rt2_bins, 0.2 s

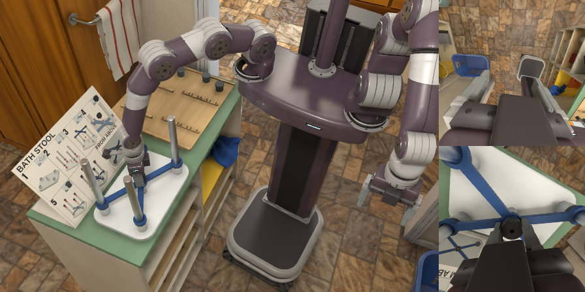R 441 -405 907, 1 0 -100, 73 68 1, 42. L 343 325 1222, 4 5 -100, 1 -100 -5, 94. Base. Camera 961 235 2051, -54 -33 -78, -53 85 1

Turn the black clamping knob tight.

0 128 128 128 128 129 128 154 128 128 128 128 128 128 0 128 128 128
